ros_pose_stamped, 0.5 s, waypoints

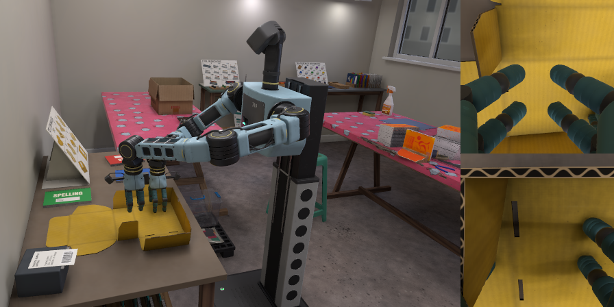R 460 -82 16, 0 0 -100, 0 100 0, 76, tips 19 -47 131, 19 45 131, -19 45 131, -19 -47 131. L 569 80 108, -2 -11 -99, -1 -99 11, 19, tips 19 18 131, 19 -18 131, -19 -17 131, -19 17 131. Base. Camera 703 1252 729, -36 -87 -34, -93 36 6
right_pose: {position: {x: 0.4601, y: -0.0825, z: 0.0163}, orientation: {x: 0.002, y: 1.000, z: 0.002, w: 0.000}}
right_gripper: {position: 0.0755}
right_thumb: {thumb_x: 0.0186, thumb_y: -0.0468, thumb_z: 0.1306}
right_index: {index_x: 0.0186, index_y: 0.0449, index_z: 0.1308}
right_middle: {middle_x: -0.0186, middle_y: 0.0447, middle_z: 0.1308}
right_ring: {ring_x: -0.0186, ring_y: -0.0467, ring_z: 0.1307}
left_pose: {position: {x: 0.5687, y: 0.0796, z: 0.1079}, orientation: {x: 0.998, y: -0.004, z: -0.009, w: 0.055}}
left_gripper: {position: 0.0194}
left_thumb: {thumb_x: 0.0186, thumb_y: 0.0179, thumb_z: 0.1311}
left_index: {index_x: 0.0186, index_y: -0.0176, index_z: 0.1309}
left_middle: {middle_x: -0.0186, middle_y: -0.0174, middle_z: 0.1309}
left_ring: {ring_x: -0.0186, ring_y: 0.0175, ring_z: 0.1308}
base: {forward: 0.0000, left: 0.0000, turn_left: 0.000}

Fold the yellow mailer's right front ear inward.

right_pose: {position: {x: 0.4601, y: -0.0828, z: 0.0032}, orientation: {x: 0.003, y: 1.000, z: 0.002, w: 0.000}}
right_gripper: {position: 0.0745}
right_thumb: {thumb_x: 0.0186, thumb_y: -0.0433, thumb_z: 0.1317}
right_index: {index_x: 0.0186, index_y: 0.0469, index_z: 0.1309}
right_middle: {middle_x: -0.0186, middle_y: 0.0478, middle_z: 0.1316}
right_ring: {ring_x: -0.0186, ring_y: -0.0432, ring_z: 0.1317}
left_pose: {position: {x: 0.5699, y: 0.1289, z: 0.0750}, orientation: {x: 1.000, y: -0.001, z: -0.026, w: 0.002}}
left_gripper: {position: 0.0199}
left_thumb: {thumb_x: 0.0186, thumb_y: 0.0181, thumb_z: 0.1312}
left_index: {index_x: 0.0186, index_y: -0.0181, index_z: 0.1310}
left_middle: {middle_x: -0.0186, middle_y: -0.0182, middle_z: 0.1313}
left_ring: {ring_x: -0.0186, ring_y: 0.0180, ring_z: 0.1309}
base: {forward: 0.0001, left: 0.0004, turn_left: 0.000}
